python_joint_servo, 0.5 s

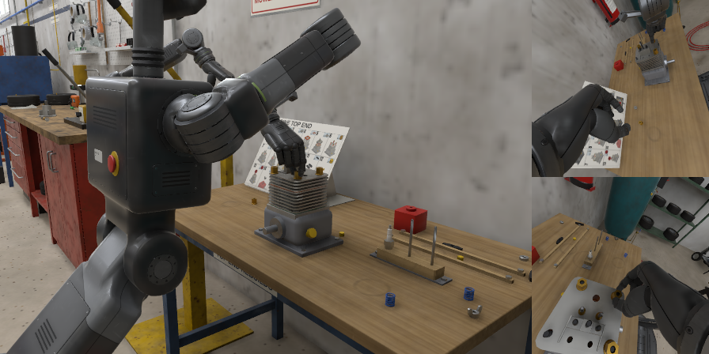R joints 124 2 -113 107 -71 103 16, 378 -50 969, 26 -4 -97, -12 -99 0, 4, tips 14 34 124, 16 61 125, 7 45 62, -10 43 56, -22 42 51. L joints 111 77 -77 96 120 -89 -33, 411 365 1112, 0 0 -100, -50 87 0, 14, tips 16 -27 124, 15 -68 125, 6 -44 74, -10 -41 66, -22 -39 60. Torso joints 251. Base. Camera -352 -892 1233, 58 78 -24, 80 -60 -1
right.servo_j([2.156, 0.033, -1.964, 1.864, -1.239, 1.792, 0.278])
right.gripper.move(0.004)
right.move_thumb(0.014, 0.034, 0.124)
right.move_index(0.016, 0.061, 0.125)
right.move_middle(0.007, 0.045, 0.062)
right.move_ring(-0.010, 0.043, 0.056)
right.move_little(-0.022, 0.042, 0.051)
left.servo_j([1.941, 1.342, -1.336, 1.677, 2.088, -1.550, -0.578])
left.gripper.move(0.014)
left.move_thumb(0.016, -0.027, 0.124)
left.move_index(0.015, -0.068, 0.125)
left.move_middle(0.006, -0.044, 0.074)
left.move_ring(-0.010, -0.041, 0.066)
left.move_little(-0.022, -0.039, 0.060)
torso.move(0.251)
base.move(0.000, 0.000, 0.000)

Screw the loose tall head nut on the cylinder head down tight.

right.servo_j([2.093, -0.002, -2.024, 1.554, -0.900, 1.839, 0.670])
right.gripper.move(0.000)
right.move_thumb(0.017, 0.050, 0.119)
right.move_index(0.018, 0.046, 0.119)
right.move_middle(0.007, 0.044, 0.063)
left.servo_j([1.939, 1.343, -1.337, 1.677, 2.089, -1.548, -0.579])
left.move_thumb(0.016, -0.026, 0.124)
left.move_middle(0.006, -0.043, 0.073)
left.move_ring(-0.010, -0.041, 0.065)
left.move_little(-0.021, -0.039, 0.060)
